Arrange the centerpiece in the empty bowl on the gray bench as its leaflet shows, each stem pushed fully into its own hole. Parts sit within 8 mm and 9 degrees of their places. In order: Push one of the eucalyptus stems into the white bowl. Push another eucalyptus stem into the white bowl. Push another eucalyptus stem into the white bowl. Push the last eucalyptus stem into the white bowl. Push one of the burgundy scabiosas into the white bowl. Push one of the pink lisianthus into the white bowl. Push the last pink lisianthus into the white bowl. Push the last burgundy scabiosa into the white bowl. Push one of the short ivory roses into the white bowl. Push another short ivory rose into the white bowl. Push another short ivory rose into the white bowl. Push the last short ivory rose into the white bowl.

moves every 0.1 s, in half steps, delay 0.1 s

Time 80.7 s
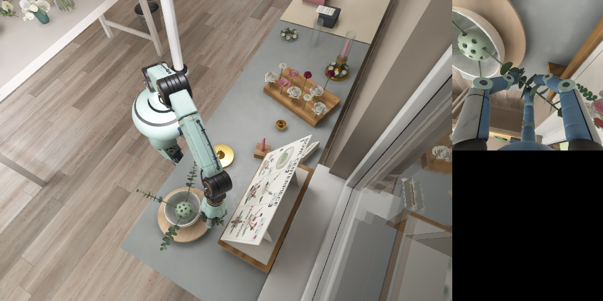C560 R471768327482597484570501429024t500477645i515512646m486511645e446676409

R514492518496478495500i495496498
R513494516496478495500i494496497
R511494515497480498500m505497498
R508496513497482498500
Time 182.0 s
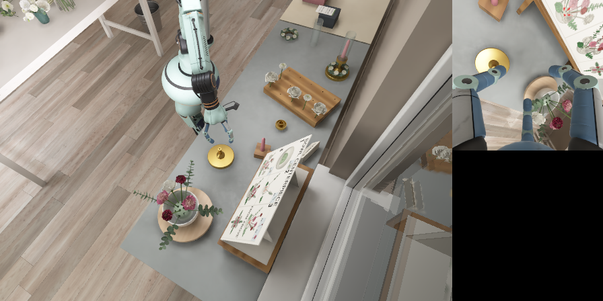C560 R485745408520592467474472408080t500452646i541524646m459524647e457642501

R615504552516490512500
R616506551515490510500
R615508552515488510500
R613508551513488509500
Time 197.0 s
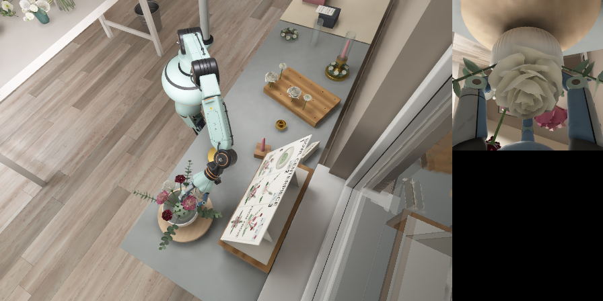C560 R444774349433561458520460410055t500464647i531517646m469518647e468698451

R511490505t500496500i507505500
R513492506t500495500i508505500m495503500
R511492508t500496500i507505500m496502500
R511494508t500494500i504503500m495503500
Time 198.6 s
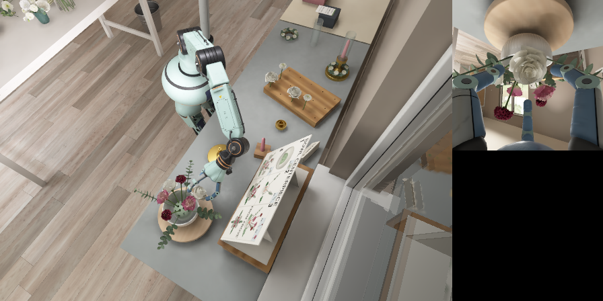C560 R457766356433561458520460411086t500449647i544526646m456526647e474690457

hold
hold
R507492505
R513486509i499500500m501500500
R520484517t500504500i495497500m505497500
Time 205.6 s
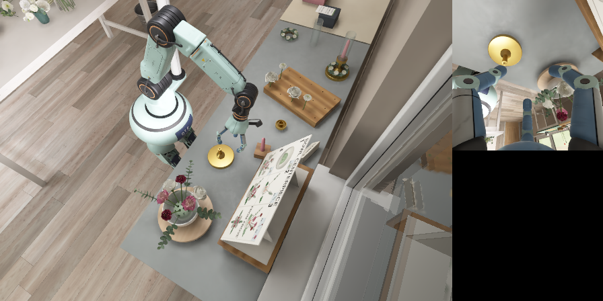C560 R491752405473595483466474409080t500452647i541524646m458523647e444644449

R563484577502508494500
R571486587503510492500
R577488595504512491500
R579494593504512491500
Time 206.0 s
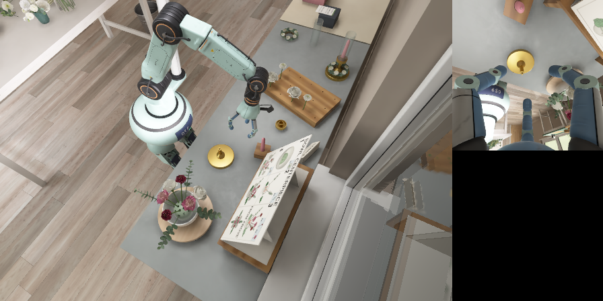C560 R505749422477596485460476411080t500452647i541524646m458523647e448645454

R580498594505512489500
R579502593505514489500
R579504593505514489500
R579510593505514489500
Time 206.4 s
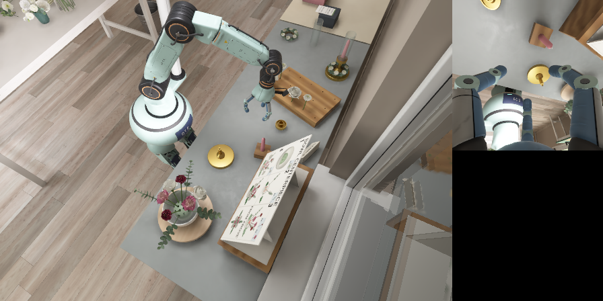C560 R524748445483598490449482416080t500452647i541524646m458523647e458650461

R580514591505514489500
R581516590505514489500
R579520589505514489500
R579524589505512489500
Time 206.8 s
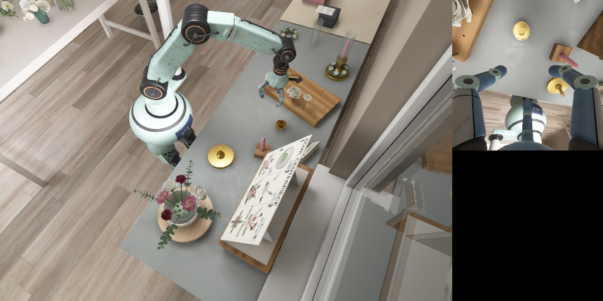C560 R542751466489599494439489422080t500452647i541524646m458523647e469658468

R581528587504512491500
R577532582504512491500
R571534573504512491500
R557532558506510492500
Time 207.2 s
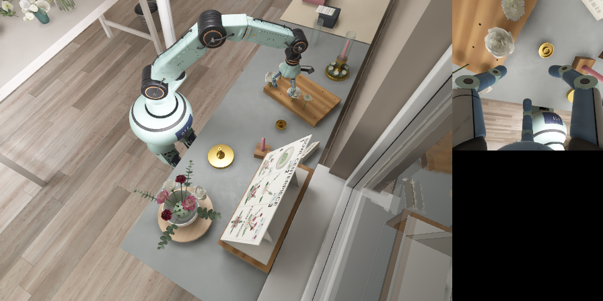C560 R557756482494600497432494427080t500452647i541524646m458523647e478668474

R543528543505508493500
R529520525
R517514514502502497500
R510510507
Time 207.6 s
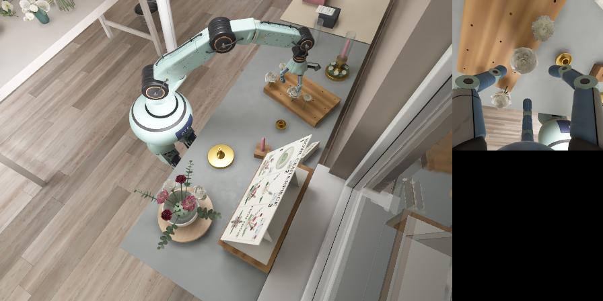C560 R567762493498600500428498431080t500452647i541524646m458523647e486679479

R506506502
hold
hold
hold
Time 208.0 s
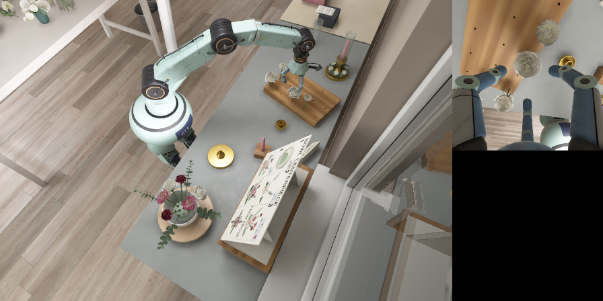C560 R568763494499600500428499431080t500452647i541524646m458523647e486680479

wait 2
R501512498
R502526497
R503538500
R503544500
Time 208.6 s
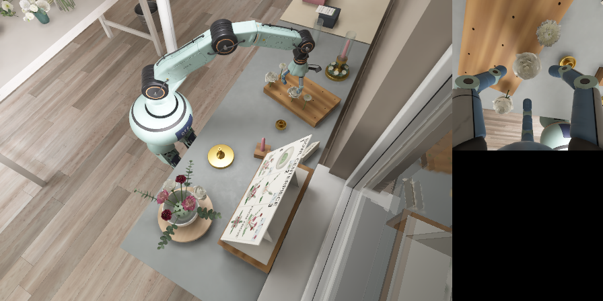C560 R569766493499600500428499431080t500452647i541524646m458523647e487681479

R500546500
R500550500
R500544500
R500534500m501500500
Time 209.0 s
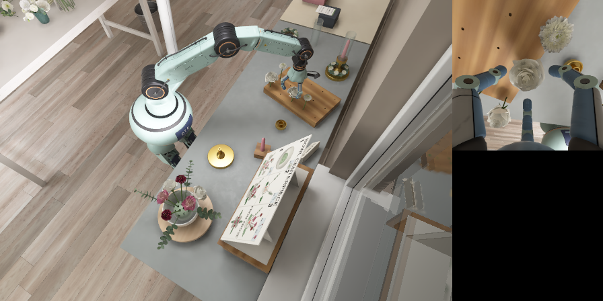C560 R569778493498600500428499431080t500452647i541524646m458523647e489686479

R498530499t500504500i495497500m505498500
R500528500t500505500i496498500m504498500
R500522500t500501500i499500500m501500500
R500518500t500504499i495497499m505497499
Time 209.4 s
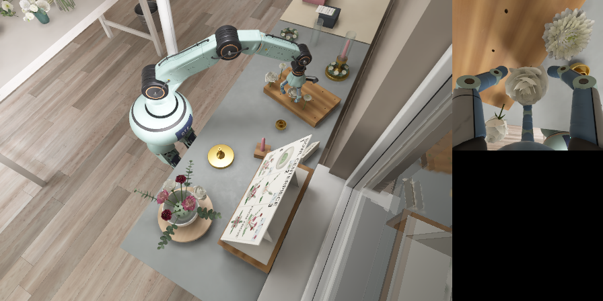C560 R569784493498600500428499431072t500456647i538522646m462522647e491688479

R500518500t500504500i496498500m504498500
R500516500t500504500m504498500
R500514500t500504500i497498500m503498500
R500512500t500502500
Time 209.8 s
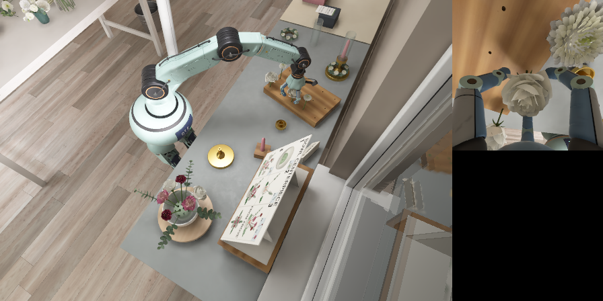C560 R569787493499600500428499431065t500459647i535520646m465520646e491690479

R500512500t500506499i493496499m507496499
R500510500t500505500i496498500m504498500
R500510500m504498500
R500510500t500504501i497498501m503498501
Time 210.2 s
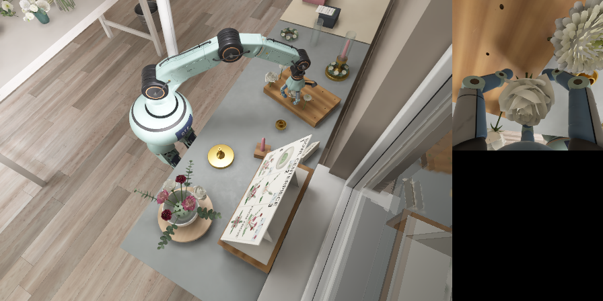C560 R569790493499600500428499431053t500465646i530517646m470517646e492691480

R500508500t500504501m503498501
R500506500t500505500i496498500m504498500
Rt500502499i498499499m502499499
Rt500506498i493496498m507496498
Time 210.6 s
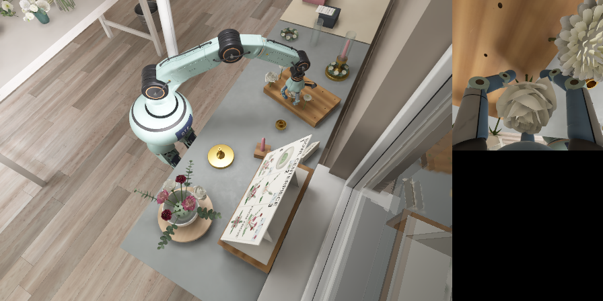C560 R569792493499600500428499431045t500470647i527516646m474515647e492692480

Rt500502500i498499500m502499500
Rt500505499i495497499m505497499
Rt500507501i494497501m506497501
Rt500510501i492495501m509495501
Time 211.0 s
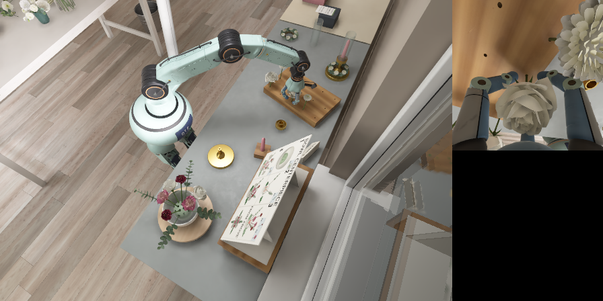C560 R569792493499600500428499431037t500474646i523514646m477513646e492692480

Rt500510501i492495501m508495501
Rt500510500i490494500m509494500
Rt500504498i495497498m505497498
Rt500505496i492495495m508495495
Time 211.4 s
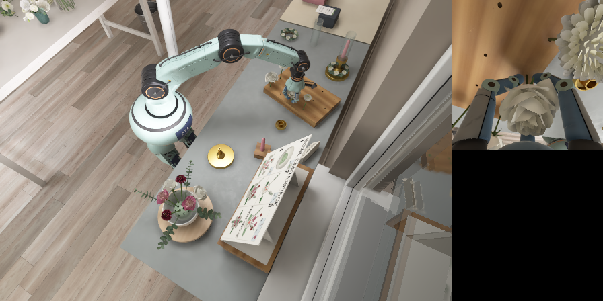C560 R569792493499600500428499431013t500487647i513508647m487507647e492692480

Rt500507495i489494492m512494492
Ri491495495m509496495
Rt500506497
Rt500506498i496498499m505498498
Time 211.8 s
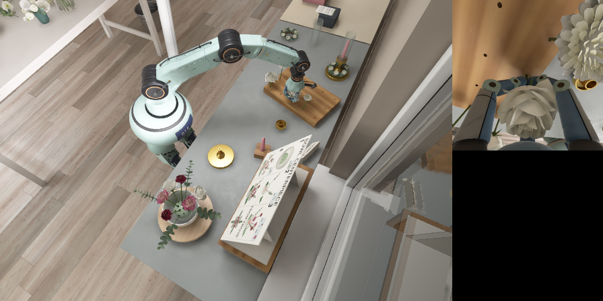C560 R569792493499600500428499431002t500490644i508504643m492504643e492692480

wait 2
R500492500m505497498
R500482500
R500476500
R500472500
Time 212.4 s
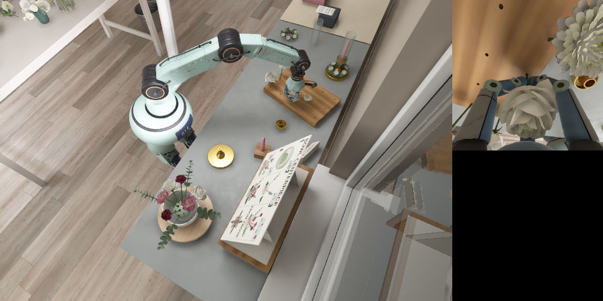C560 R569790493499600500428499431003t500490644i508504643m492504643e492691480

R500464500
R498456499
R493454485
R486452468
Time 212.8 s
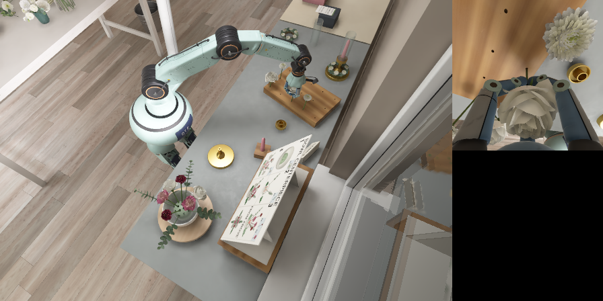C560 R569781493499600500428499431003t500490644i508504643m492504643e489685478

R471452445
R459454424
R449452410
R444452403
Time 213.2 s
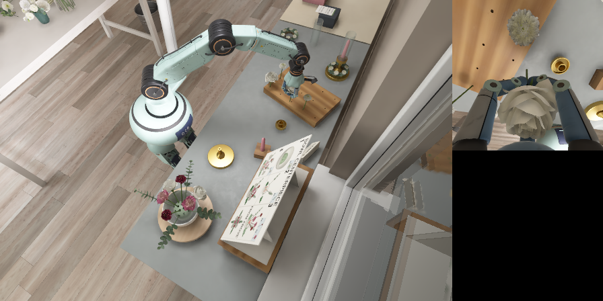C560 R561770479499600501428500431003t500490644i508504643m492504643e481671470

R439452403
R436454403499502502500
R433454401t500506497i496496499m505496498
R432456402499502502500
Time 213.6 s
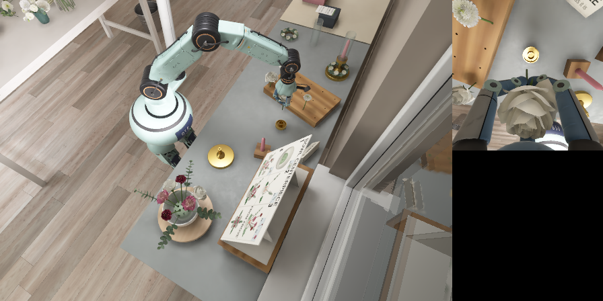C560 R550761460499600501427500431003t500490644i508504643m492504643e472661463

R429458403
R428460405498502499500
R425462402498504499500
R424464404500504500500i494497497
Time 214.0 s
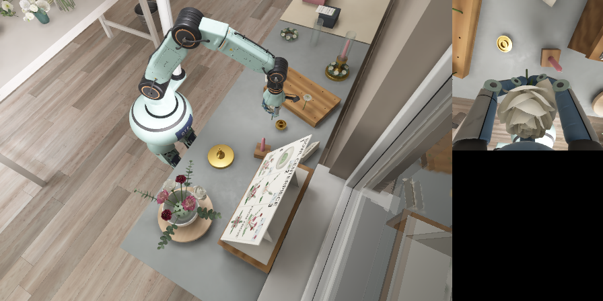C560 R532751437501600501426501433003t500490644i509504644m492504644e454649454

R422464403500502500500
R421466404501502498500
R417468406501502498500
R417468406501504498500
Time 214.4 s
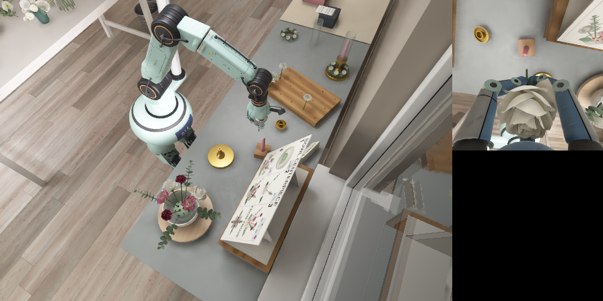C560 R517744419502600502425503434003t500490644i509504643m492504644e445644450

R417472409502504497500
R416474411503502495500
R413474408502502494500
R412478410502504494500
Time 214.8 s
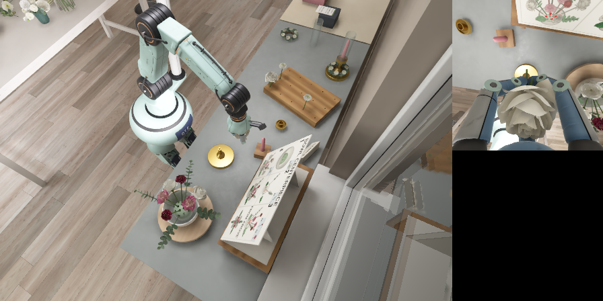C560 R499738398506600505424508436003t500490644i509504643m492504644e434641447

R409480411503504495500
R409482413505502493500
R409484413506504492500
R407488414506504492500
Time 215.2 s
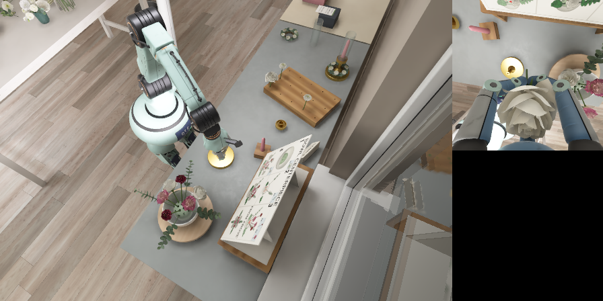C560 R477733377513599509423516439003t500490644i509504643m492504644e427641441

R406492415507502490500t500507496i496497498m504496497
R403494416508502489500
R403498419508504489500
R400500419509504487500
